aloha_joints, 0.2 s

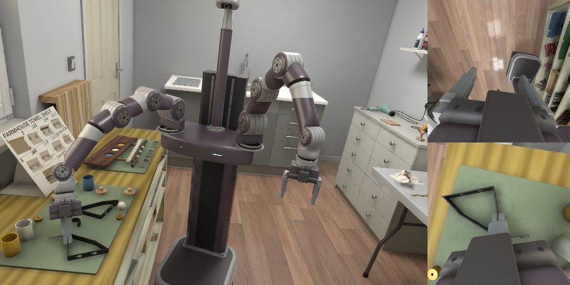R joints 19 69 21 44 44 38 -92, 646 -287 27, 38 32 -86, 64 -77 -1, 2. L joints 39 17 16 109 0 37 -39, 338 415 206, 0 0 -100, 0 -100 0, 94. Torso joints 717. Base. Camera 1317 332 739, -90 -22 -37, -27 96 10
[0.686, 0.302, 0.287, 1.899, 0.000, 0.652, -0.686, 1.00, 0.329, 1.198, 0.375, 0.759, 0.768, 0.670, -1.598, 0.02, 0.717, 0.000, 0.000, 0.000]

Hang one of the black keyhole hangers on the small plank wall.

[0.687, 0.302, 0.288, 1.899, 0.000, 0.652, -0.687, 1.00, 0.330, 1.163, 0.383, 0.782, 0.765, 0.673, -1.594, 0.00, 0.717, 0.000, 0.000, 0.000]
